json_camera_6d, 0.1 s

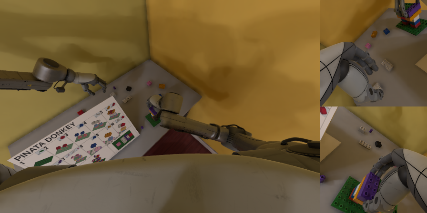R -33 23 685, -2 50 87, -63 -68 38, 61, tips 12 12 134, 26 89 135, 7 89 136, -11 46 61. L -363 -88 676, 0 49 87, -86 44 -25, 42, tips 14 -22 134, 26 -80 135, 7 -80 135, -11 -43 71. Base. Camera 712, 0 -50 -87
{"right": {"position": [-0.033, 0.023, 0.685], "rotation": [-0.777, 0.539, -0.325, -0.629, -0.678, 0.381], "gripper": 0.061, "thumb": [0.012, 0.012, 0.134], "index": [0.026, 0.089, 0.135], "middle": [0.007, 0.089, 0.136], "ring": [-0.011, 0.046, 0.061]}, "left": {"position": [-0.363, -0.088, 0.676], "rotation": [0.507, 0.750, -0.425, -0.862, 0.440, -0.251], "gripper": 0.042, "thumb": [0.014, -0.022, 0.134], "index": [0.026, -0.080, 0.135], "middle": [0.007, -0.080, 0.135], "ring": [-0.011, -0.043, 0.071]}, "base": [0.000, 0.000, 0.000]}

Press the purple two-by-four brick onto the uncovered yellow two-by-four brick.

{"right": {"position": [-0.033, 0.023, 0.685], "rotation": [-0.777, 0.539, -0.325, -0.629, -0.678, 0.380], "gripper": 0.063, "thumb": [0.012, 0.011, 0.133], "index": [0.026, 0.092, 0.135], "middle": [0.007, 0.092, 0.136], "ring": [-0.011, 0.046, 0.060]}, "left": {"position": [-0.363, -0.088, 0.675], "rotation": [0.507, 0.750, -0.425, -0.862, 0.440, -0.251], "gripper": 0.042, "thumb": [0.014, -0.021, 0.134], "index": [0.026, -0.080, 0.135], "middle": [0.007, -0.080, 0.135], "ring": [-0.011, -0.043, 0.071]}, "base": [0.000, 0.000, 0.000]}
